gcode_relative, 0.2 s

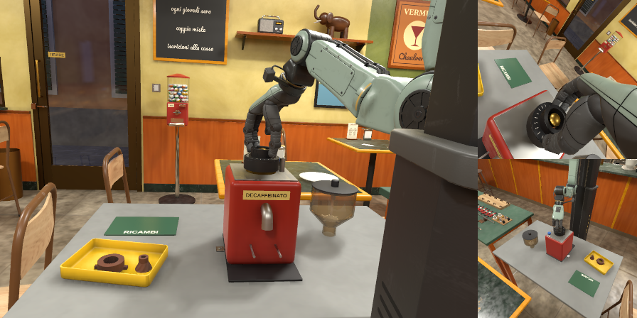R 470 246 280, 0 -1 -100, 79 62 0, 60, tips 19 17 149, 31 96 150, 8 95 150, -14 48 79. Camera -325 216 418, 97 11 -21, 12 -99 5

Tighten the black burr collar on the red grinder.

G91 G1 X0.0 Y0.0 Z0.0 A-0.1 B0.1 C14.4 S59.9
M100 (ring) 0.0 -0.1 1.1
